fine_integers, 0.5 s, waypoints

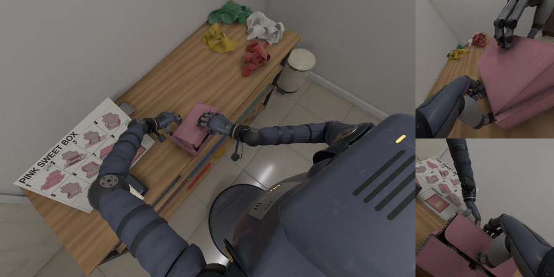R 478 -62 976, 59 27 -76, 69 31 65, 42, tips 15 18 124, 21 74 126, 4 74 125, -13 75 122, -27 77 109. L 593 28 907, -14 -15 -98, -29 95 -11, 40, tips 15 -19 124, 21 -74 125, 4 -74 125, -12 -75 121, -28 -77 109. Base. Camera 182 123 1749, 30 -20 -93, -63 -77 -4
47845,-6226,97575,14300,22178,8271,4181,1478,1763,12438,2144,7440,12555,411,7447,12507,-1263,7493,12161,-2722,7666,10914,59310,2765,90723,4189,-29482,1934,4011,1481,-1918,12430,2086,-7445,12544,409,-7412,12528,-1233,-7514,12139,-2763,-7717,10941,0,0,0

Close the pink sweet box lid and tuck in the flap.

47589,-6270,96303,13965,21691,8891,2653,1512,2290,12410,2055,7192,12471,416,7388,12497,-1261,7491,12157,-2712,7694,10908,59328,2794,90690,4310,-29541,1912,3941,1488,-1911,12431,2082,-7396,12550,409,-7418,12531,-1235,-7494,12135,-2702,-7751,10933,-16,0,-4
